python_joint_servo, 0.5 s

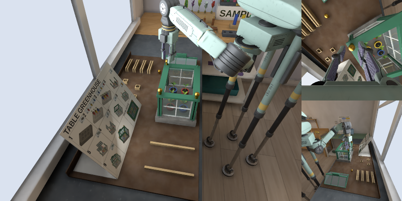R joints -42 115 65 111 -123 -102 -108, 586 -147 230, 1 0 -100, -49 87 0, 36. Torso joints 618. Base. Camera 939 649 750, -22 -69 -69, -94 33 -2
arm.servo_j([-0.729, 2.014, 1.136, 1.936, -2.145, -1.773, -1.881])
arm.gripper.move(0.036)
torso.move(0.618)
base.move(0.000, 0.000, 0.000)

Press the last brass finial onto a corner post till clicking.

arm.servo_j([-0.634, 2.022, 1.087, 1.971, -2.181, -1.785, -1.880])
torso.move(0.617)
